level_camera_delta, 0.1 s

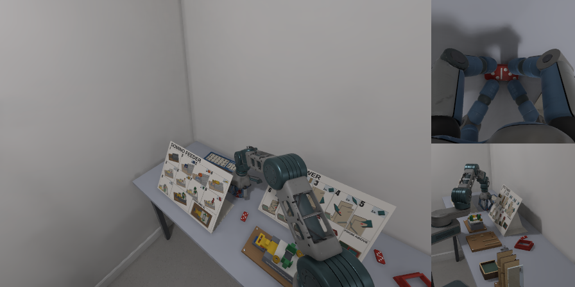R 131 760 585, 0 100 1, -93 0 -37, 28, tips 0 -25 156, 23 0 155, 0 22 155, -22 0 155. Base. Camera 778, 0 58 81, 100 0 0

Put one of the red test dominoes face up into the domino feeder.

R510502487499492499497t500501499i499500500m500498499r502500499 B500500500
